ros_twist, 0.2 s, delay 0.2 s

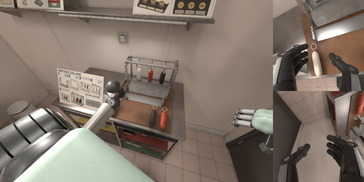R 525 -233 1198, 49 -1 -87, 1 100 -1, 45, tips 0 -32 145, 23 31 146, 0 31 147, -23 31 146. L 490 416 1019, 47 27 -84, 0 -95 -31, 58, tips 0 38 145, 23 -37 146, 0 -37 146, -23 -36 146. Base. Camera 121 44 1587, 58 37 -72, 54 -84 0

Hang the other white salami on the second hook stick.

right_twist: {linear: {x: 0.001, y: -0.003, z: -0.001}, angular: {x: 0.00, y: 0.00, z: 0.00}}
right_gripper: {position: 0.046}
right_thumb: {thumb_x: 0.000, thumb_y: 0.000, thumb_z: 0.000}
right_index: {index_x: 0.000, index_y: 0.000, index_z: 0.000}
right_middle: {middle_x: 0.000, middle_y: 0.000, middle_z: 0.000}
right_ring: {ring_x: 0.000, ring_y: 0.000, ring_z: 0.000}
left_twist: {linear: {x: -0.104, y: 0.061, z: -0.108}, angular: {x: -0.37, y: -0.04, z: 0.57}}
left_gripper: {position: 0.058}
left_thumb: {thumb_x: 0.000, thumb_y: 0.000, thumb_z: 0.000}
left_index: {index_x: 0.000, index_y: 0.000, index_z: 0.000}
left_middle: {middle_x: 0.000, middle_y: 0.000, middle_z: 0.000}
left_ring: {ring_x: 0.000, ring_y: 0.000, ring_z: 0.000}
cmd_vel: {linear: {x: 0.000, y: 0.000}, angular: {z: 0.00}}
